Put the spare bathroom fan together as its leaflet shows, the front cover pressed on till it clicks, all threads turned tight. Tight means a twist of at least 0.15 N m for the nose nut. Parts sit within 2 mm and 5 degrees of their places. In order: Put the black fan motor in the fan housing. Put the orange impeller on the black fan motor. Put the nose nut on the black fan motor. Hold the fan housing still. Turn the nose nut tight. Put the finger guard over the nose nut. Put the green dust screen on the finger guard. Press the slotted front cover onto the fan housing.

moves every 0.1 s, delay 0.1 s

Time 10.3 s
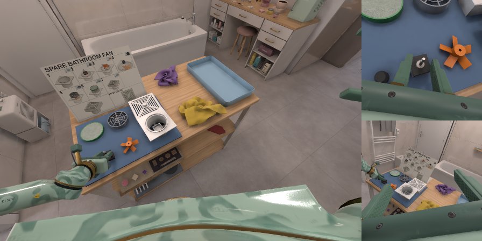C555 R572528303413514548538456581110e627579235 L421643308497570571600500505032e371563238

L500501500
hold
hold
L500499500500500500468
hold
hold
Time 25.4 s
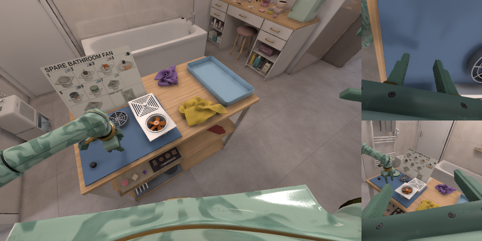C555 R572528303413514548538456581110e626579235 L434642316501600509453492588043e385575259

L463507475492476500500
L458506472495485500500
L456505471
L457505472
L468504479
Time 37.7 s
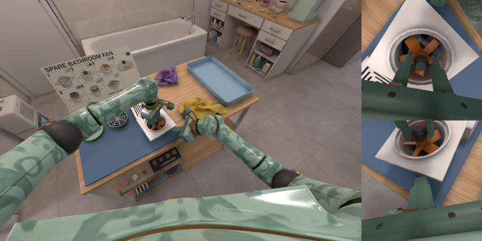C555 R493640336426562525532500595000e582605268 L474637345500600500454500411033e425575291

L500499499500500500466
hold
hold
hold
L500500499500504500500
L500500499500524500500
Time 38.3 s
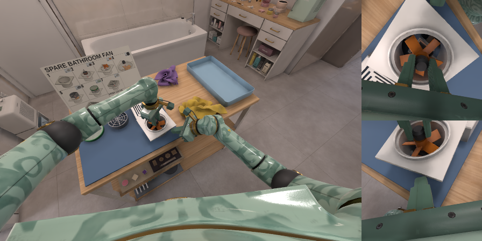C555 R493640336426562525532500595000e582604268 L474636345500600501455501411024e425575291

L500500499500546500500
L500500500500556500500
L500499500500558500500
L500499500500559500500
L501499499500559500500
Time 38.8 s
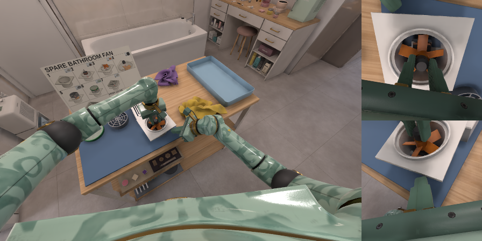C555 R493639336426562525532500595000e582604268 L473637345500600501406500467024e425575291

L501499499500558500500
L501499499499559499500
L501499499499558499500
L501499499499559500500
L501500499499558500500
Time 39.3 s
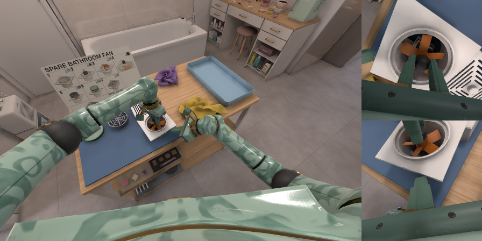C555 R493639336426562525532500595000e582604268 L473637345500600501426500568024e425575291

L501500499499559499500
L501499499499559499500
L501499498499558500500
L501500498499559500500
L501500499499559500500
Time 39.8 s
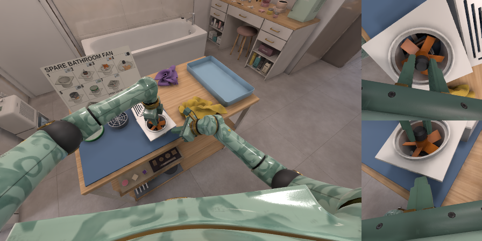C555 R493639336426562525532500595000e582604268 L473637345500600501523499597024e425575291

L501500499499559500500
L501500498499559500500
L500500498499558500500
L500500499499559500500
L500500499499558500500
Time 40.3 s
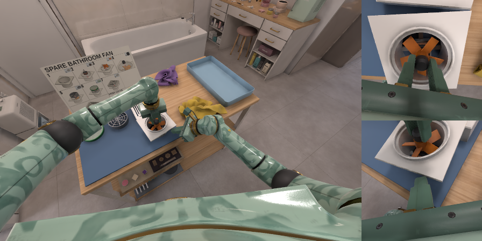C555 R493639336426562525532500595000e582604268 L474637345499600501597501525024e426575291

L500500499500559500500
L500500499500558499500
L500500499500555499500
L500500499500535500500
hold
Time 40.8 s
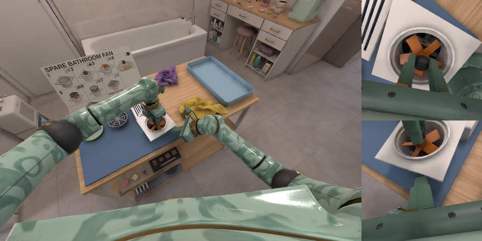C555 R493639336426562525532500595000e582604268 L474637345500600501570501429023e425575291

L500500500500502500500
hold
hold
L500500499500500500510
hold
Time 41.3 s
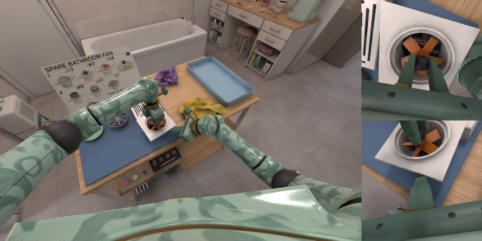C555 R493639336426562525532500595000e582604268 L474637345500600501561501421023e425575291

hold
hold
L500499500500496500500
L500499500500476500500
L500499500500455500500
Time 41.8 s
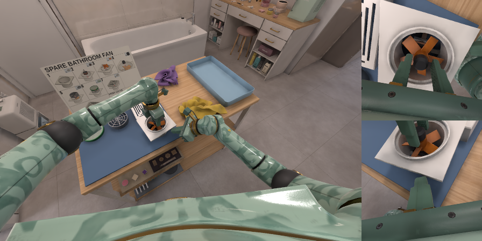C555 R493639336426562525532500595000e582604268 L474637345500600501563501422033e425575291

L499500500500444500500
L499500500500441500500
L500500500500441500500
L500499500500442500500
L500499499500443500500
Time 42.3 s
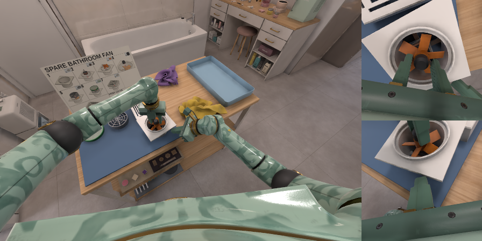C555 R493639336426562525532500595000e582604268 L474637345500600500600500507033e426575291

L499500499500442500500
L499500499500441500500
L499499500500441500500
L500499500500442500500
L500500500500442500500
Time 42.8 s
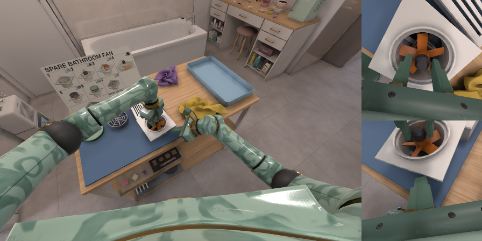C555 R493639336426562525532500595000e582604268 L473637345500600500542500591033e425575291

L500500499500441500500
L500499499500441500500
L500499500500442500500
L500500500500442500500
L500500500500442500500
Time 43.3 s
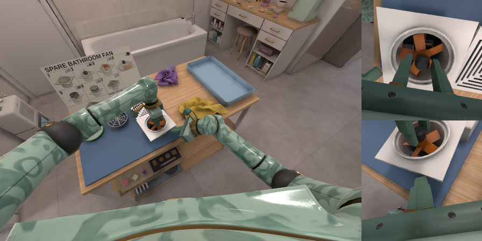C555 R493639336426562525532500595000e582604268 L473637345500600500440500580033e425575291

L500499499500442500500e498497501
L500499499500441500500
L500499500500441500500
L501500500500442499500
L500500499500442499500
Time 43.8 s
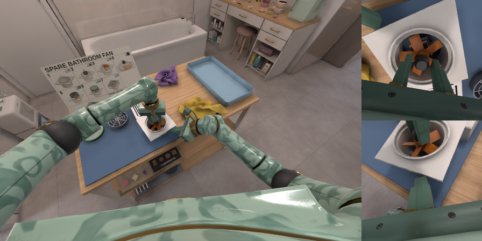C555 R493640336426562525532500595000e582604268 L473637345500600500401500486033e425575291

L500500499500441500500
L500500500500446500500
L500499500500466500500
L500499500500487500500
hold
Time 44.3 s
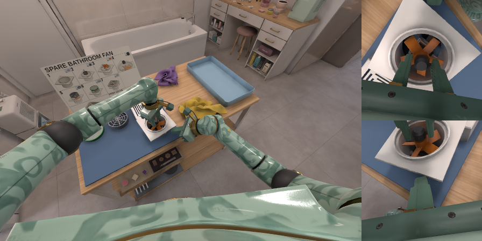C555 R493640336426562525532500595000e582604268 L474637345500600501452501412033e425575291

L500500499
hold
L499500499500500500466
hold
hold
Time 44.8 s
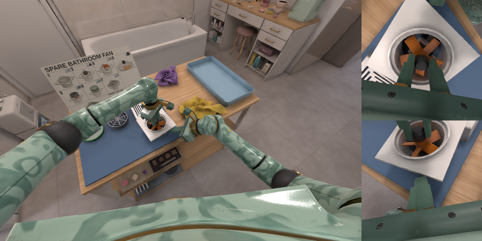C555 R493640336426562525532500595000e582604268 L474637345500600501455501411024e425575291

hold
L500500500500504500500
L500500500500524500500
L500500500500546500500
L500500500500556500500
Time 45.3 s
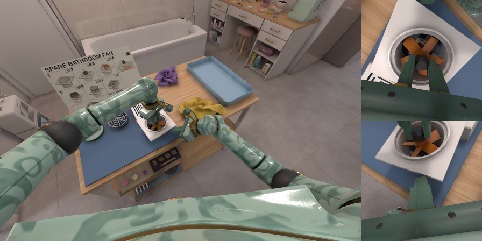C555 R493640336426562525532500595000e582604268 L473637345500600500435500424024e425575291

L500500500500558500500
L500500500500558500500
L500500500500559499500
L500500500500559499500
L501500500500558500500
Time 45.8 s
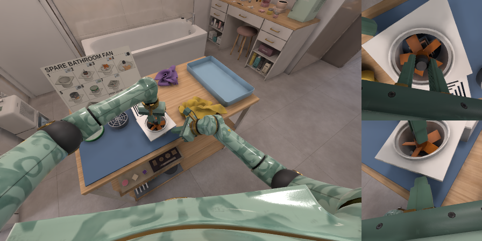C555 R493639336426562525532500595000e582604268 L473637345500600500402500521024e425575291

L501500500500558500500
L501500500500559499500
L501500499500559499500
L501500499500558499500
L501500499500558500500
